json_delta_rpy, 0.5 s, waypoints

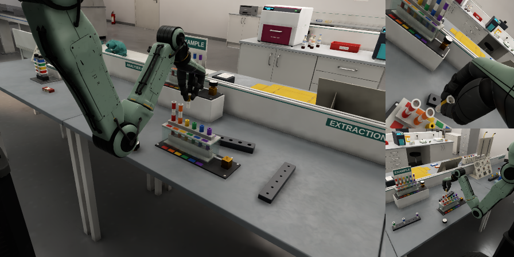R 565 141 227, 3 1 -100, 98 19 3, 4, tips 20 44 148, 31 67 150, 8 66 150, -14 52 67. Base. Camera -92 -591 587, 61 65 -45, 75 -66 5

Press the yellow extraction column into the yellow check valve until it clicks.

{"arm": {"position": {"x": -19.2, "y": -21.1, "z": -19.9}, "rotation": {"roll": -0.3, "pitch": 0.0, "yaw": -0.1}, "grip": 0.00, "thumb": {"thumb_x": 0.2, "thumb_y": 15.0, "thumb_z": -5.1}, "index": {"index_x": -1.4, "index_y": -7.2, "index_z": -2.1}, "middle": {"middle_x": -1.0, "middle_y": -6.6, "middle_z": -3.2}, "ring": {"ring_x": 0.0, "ring_y": 0.1, "ring_z": 0.0}}}
